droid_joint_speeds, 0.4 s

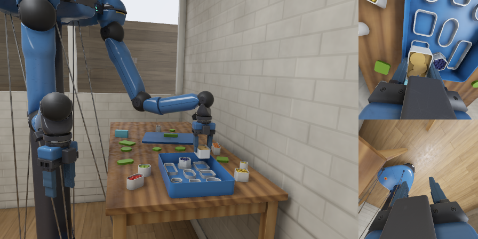R joints 37 -5 119 0 -113 -36, 330 -399 107, 1 0 -100, 0 -100 0, 56. L joints -3 22 80 0 -103 -55, 570 189 92, 0 0 -100, -85 -53 0, 51. Torso joints 788. Base. Camera 862 -929 434, -34 92 -18, 94 35 4

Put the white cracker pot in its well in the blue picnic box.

[0.00, 0.00, 0.00, 0.00, 0.00, 0.00, 0.40, 0.00, -0.01, -0.34, 0.00, 0.35, -0.02, 0.56, 0.000, 0.000, 0.000, 0.000]
